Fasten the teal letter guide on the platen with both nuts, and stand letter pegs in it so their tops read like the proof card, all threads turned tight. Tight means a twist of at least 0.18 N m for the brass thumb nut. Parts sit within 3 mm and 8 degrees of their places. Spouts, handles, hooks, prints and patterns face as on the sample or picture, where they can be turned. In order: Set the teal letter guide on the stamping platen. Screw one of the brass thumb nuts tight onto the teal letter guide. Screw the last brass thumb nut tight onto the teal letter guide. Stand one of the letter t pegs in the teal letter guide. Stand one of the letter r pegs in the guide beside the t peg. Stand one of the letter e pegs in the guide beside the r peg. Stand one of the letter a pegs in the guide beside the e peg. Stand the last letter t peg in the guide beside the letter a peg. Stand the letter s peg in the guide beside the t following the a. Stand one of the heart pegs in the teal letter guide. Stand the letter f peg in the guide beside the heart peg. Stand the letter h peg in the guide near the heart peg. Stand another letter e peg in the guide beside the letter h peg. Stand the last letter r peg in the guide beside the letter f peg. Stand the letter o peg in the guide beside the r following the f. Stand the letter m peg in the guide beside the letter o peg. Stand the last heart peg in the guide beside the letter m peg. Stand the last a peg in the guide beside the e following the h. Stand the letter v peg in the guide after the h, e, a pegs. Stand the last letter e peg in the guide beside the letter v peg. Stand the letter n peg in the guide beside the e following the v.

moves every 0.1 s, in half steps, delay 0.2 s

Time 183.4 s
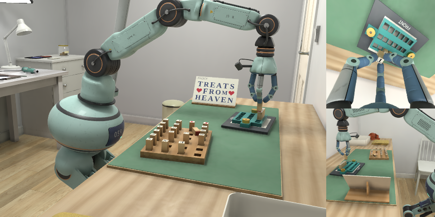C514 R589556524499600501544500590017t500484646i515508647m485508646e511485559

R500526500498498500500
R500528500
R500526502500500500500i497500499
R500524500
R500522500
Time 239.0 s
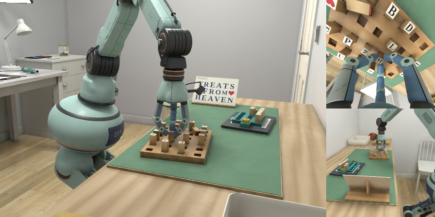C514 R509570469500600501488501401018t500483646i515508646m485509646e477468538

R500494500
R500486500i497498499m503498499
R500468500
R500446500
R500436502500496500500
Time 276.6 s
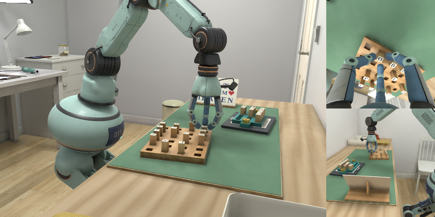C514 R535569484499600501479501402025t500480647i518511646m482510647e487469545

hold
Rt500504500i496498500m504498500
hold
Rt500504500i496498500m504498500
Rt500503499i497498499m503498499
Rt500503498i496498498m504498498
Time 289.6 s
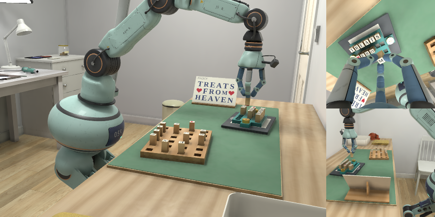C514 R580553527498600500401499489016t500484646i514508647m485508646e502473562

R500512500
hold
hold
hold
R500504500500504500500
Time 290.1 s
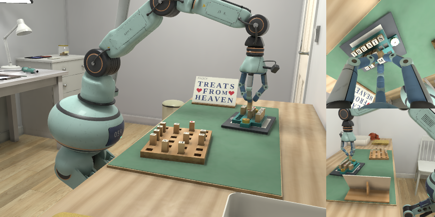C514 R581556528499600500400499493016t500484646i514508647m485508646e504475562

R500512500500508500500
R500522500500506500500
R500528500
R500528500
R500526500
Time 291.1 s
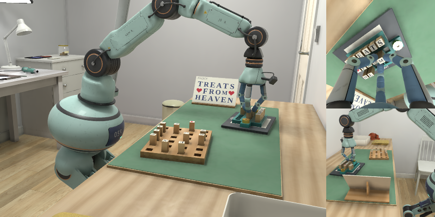C514 R581566528499600500400499497016t500484646i514508647m485508646e506478561

R500506500
hold
hold
Ri498499499m503499499
Rt500501500i499500500m501500500
Rt500499500i501501500m499500500
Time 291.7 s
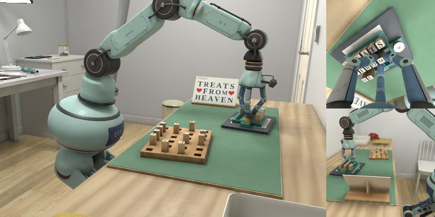C514 R581569528499600500400499497016t500484646i514508647m485508646e507479561

Rt500496500i503502500m497501500
Rm497501500
hold
Rt500498500i502501500m500501500
hold
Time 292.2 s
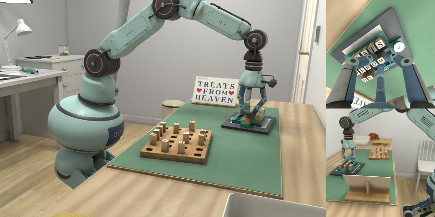C514 R581569528499600500400499497021t500481647i516509647m483509646e507479561

hold
R500492500
R500480500
R498464498
R492456494500494500500
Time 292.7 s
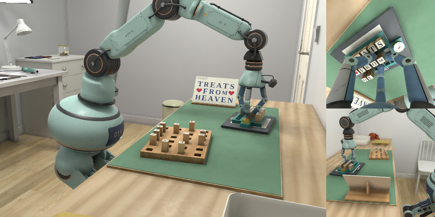C514 R581568528499600500400499497024t500479647i518510647m483511647e507478561

R476462486500482500500m499500500
R458474476500472500500
R436486462500458500500
R420496452500444500500
R410500450500440500500
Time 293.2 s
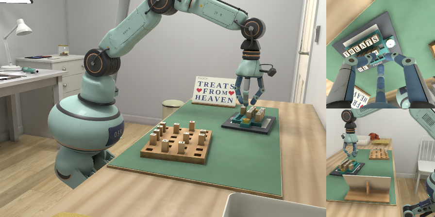C514 R576559525500600500401500485025t500479647i518510647m482511647e501473561

R408502448500438502500
R408500446500436502500
R408500446500436502500
R408500448500436502500
R410502448500438500500
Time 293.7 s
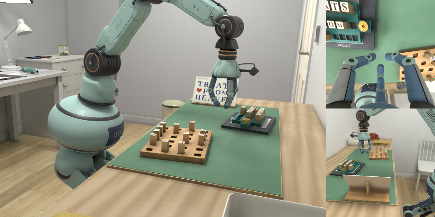C514 R552558511500600501425501434025t500479647i518510647m482511647e488463559

R422504454500446500500
R436508464498454502500
R458520476498468502500
R478528486500484502500
R490526494500494502500
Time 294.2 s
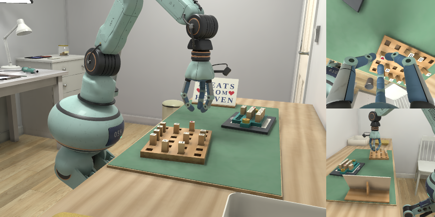C514 R530559498500600501470501405025t500479647i518510647m482511647e479458556

R498518500
R500508500
R500502500
hold
hold
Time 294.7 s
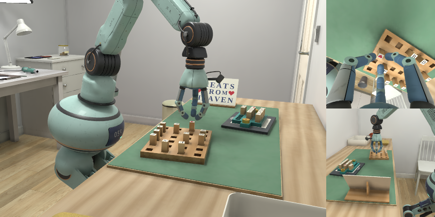C514 R526565496499600501477501403025t500479647i518510647m482511647e480460554

R500504500500496500500
R500510500
R500516500502498500500
R500520500
R500518500
R500514500
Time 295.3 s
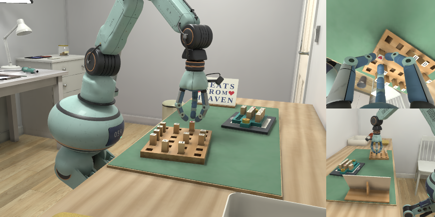C514 R526567496499600501479501402025t500479647i518510647m482511647e481460554

hold
hold
hold
Rt500505500i496498500m504498500
hold
Rm504497500
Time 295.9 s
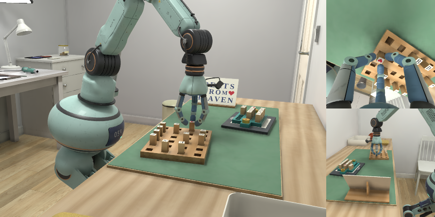C514 R526570496499600502479501402025t500479647i518510647m482511647e481461553

Rt500503499i496498498m504497498
R500496500i496497498m504497498
R500486500t500504499i495497498m505498498
R500468500
R500450500
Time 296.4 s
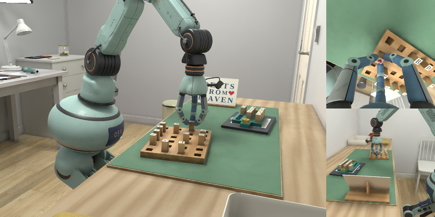C514 R526570496499600502479501402016t500484646i514508646m485508646e481461553

R502438500500498500500
R504436500500494500500m504498498
R512448506500482500500t500502499i497499499m503498499
R524466512500462500500t500501499
R538484518500440500500m502499499
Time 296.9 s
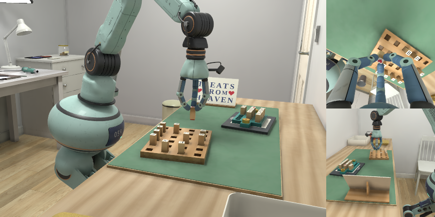C514 R527556496500600501481501402015t500485647i514508646m485508647e478457557

R552494526500422500500i498500499
R560498530500408500500t500502499i496499499m504498498
R562500534500402500500i496499498m505498498
R562502532500402498500t500503499
R562502532500402498500
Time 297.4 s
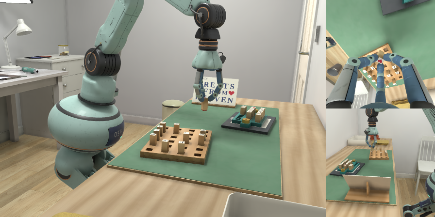C514 R538551502499600501541501409016t500485646i514508647m485508647e481458559

R562500532500402500500
R562500532502402500500t500502499i496498498m505497498
R562500532502402500500
R562500534500400498500
R564500534500400498500
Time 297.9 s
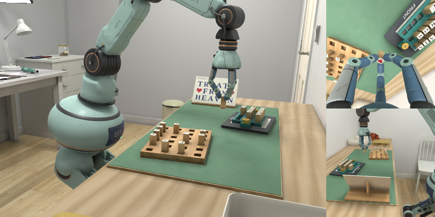C514 R555551511499600501598501480015t500485646i514508646m485509647e489463559

R562500532500402500500
R560502530500406498500
R554502528500414498500
R542508524500432500500
R528520516500456500500
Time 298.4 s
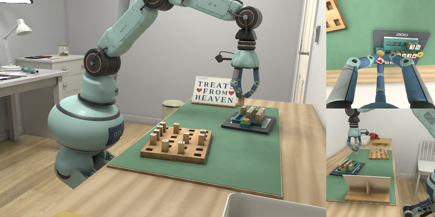C514 R572551520499600501575500567015t500485646i514508646m485508647e499470560

R514526508500476498500
R504522502500490498500
R500512500
R500506500i496499499m505498498
hold
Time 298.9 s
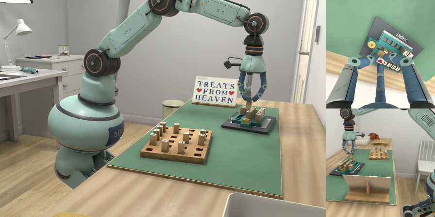C514 R579556524499600501544500590015t500485646i514508646m485508647e503475561

hold
hold
R500502498500498498500
R498506498498496498500
R498516498
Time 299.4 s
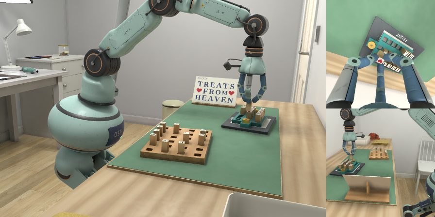C514 R579557524499600501544500590016t500485646i514508647m486508647e503475560

R500526500498498500500
R500530500
R500528500
R500526500
R500522500
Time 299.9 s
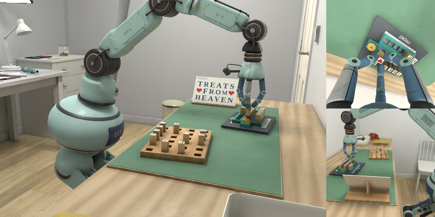C514 R579562523500600499542500591016t500485646i514508647m486508647e504476560

R500518500
R500516500
R500512500i495500498
R500506500
hold
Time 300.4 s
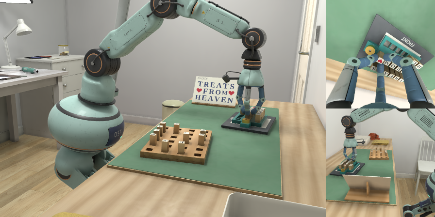C514 R579568523500600499542501591016t500485646i514508647m486508647e505477560

hold
R500500500i497499499m504498499
Rt500501500i499500500m501499500
Rt500499500i501501500m499501500
Rt500496500i503502500m497502500
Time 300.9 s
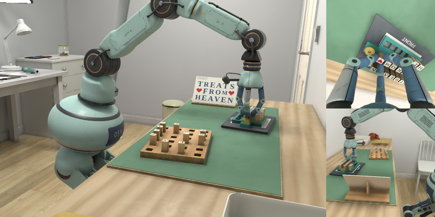C514 R579568523500600499542501591016t500485646i514508647m485508647e505478560

hold
Rt500497500
hold
hold
hold
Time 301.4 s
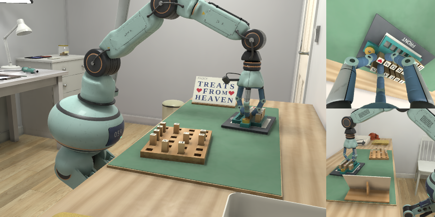C514 R579568523500600499542501591023t500481646i517510647m482510647e505478560

R500492500
R500480500
R496464498t500499500i501500500
R490454494500504500500
R474462486500514500500
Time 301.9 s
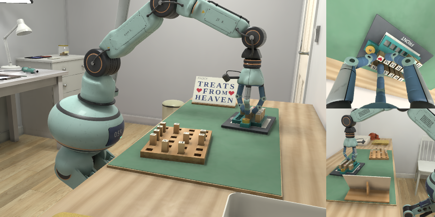C514 R579565523500600499542501591023t500481646i517510647m482510647e505477560

R456476476502522500500
R434488464502532500500
R418496456500542500500
R408500452500546500500
R404500450502548502500
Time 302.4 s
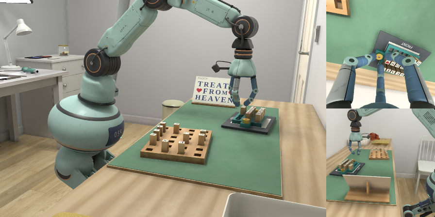C514 R567558517501600500559500580024t500480646i518510647m482510647e497470560

R404500448502548502500
R406500448500548502500
R406500450500548502500
R404500450500548502500
R404502448500548502500
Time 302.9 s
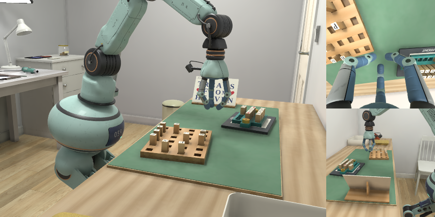C514 R541558503500600500589500546024t500480646i518510647m482510647e485461558

R404502448500548502500
R404500450500548502500
R408500452500546502500
R420504456500540502500
R434510464500534502500
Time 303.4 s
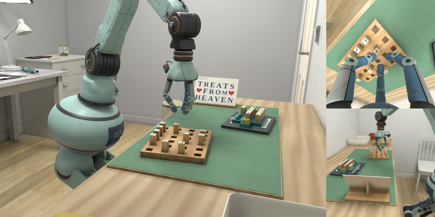C514 R514558489500600501600500501024t500480646i518510647m482510647e475457555

R456518478500522502500
R476526488500512502500
R490526494500506500500
R496520498
hold
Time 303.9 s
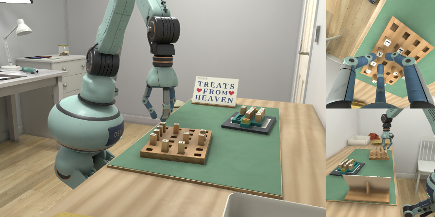C514 R501563482499600502597501477024t500480646i518510647m482510647e471458550

hold
R502500500
hold
hold
R500502500498492500500
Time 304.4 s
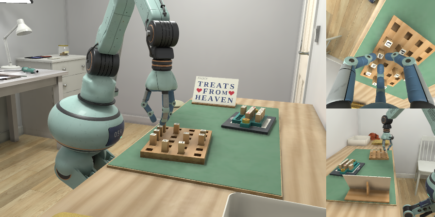C514 R501565482500600502597501477024t500480646i518510647m482510647e472458549

R500506500498486500500
R500514500500490500500
R500522500500494500500
R500522500
R500516500
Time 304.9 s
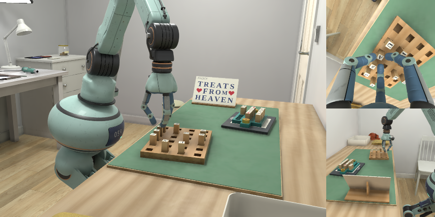C514 R501567482500600501599500484024t500480646i518510647m482510647e472459549

R500508502
hold
R500500500
hold
Rt500504501i496497500m505497500
Rt500502499i496497498m505497498
Rt500504500i496498500m504498500
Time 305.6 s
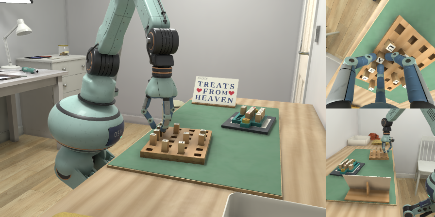C514 R501570482500600501599500485024t500480646i518510647m482510647e473460548

Rt500503499i496498498m504498498
R500498500t500504499i496498498m504498498
R500490500i495497498m505497498
R500478500
R500458500i496498499
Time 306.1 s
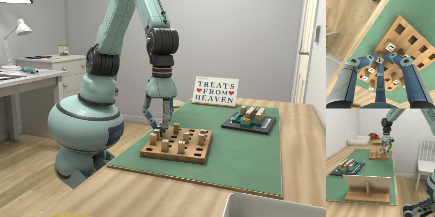C514 R501570482500600501599500485016t500484646i514508646m486508646e473459548

R502440500
R504434502500498500500
R510438508500494500500
R528458520500486500500
R548478536500478500500
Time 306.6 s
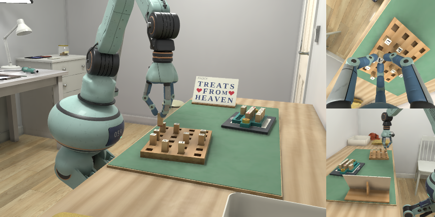C514 R502557482500600500599500486016t500484646i514508647m486508647e470456552

R568490552502470500500
R582496562502462500500
R588500566500458500500
R590500568500458500500
R590500568500458500500
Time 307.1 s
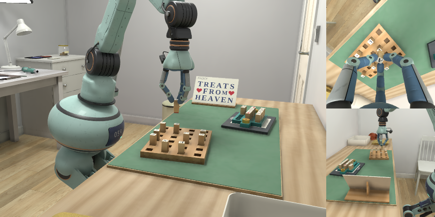C514 R516551493499600501600501510016t500484646i514508647m486508647e472454559

R590500568502458498500
R588500568502458498500
R588500570502458498500
R590500570500458500500
R590500568500458500500
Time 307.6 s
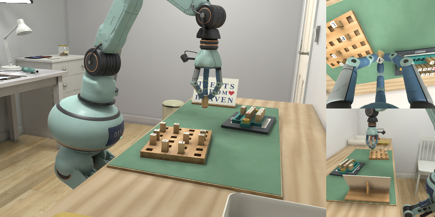C514 R540551512499600500588501548016t500484646i514508647m486508647e480456564

R590500568502458498500
R588500568502458498500
R582502564500462498500
R572506556500466498500m505499498
R552514540502474500500
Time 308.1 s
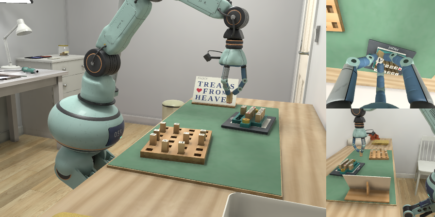C514 R565551531499600500561501579016t500484646i514508647m486508647e491462567

R532524524502484500500
R516524510
R504518504500498498500
hold
R500504500
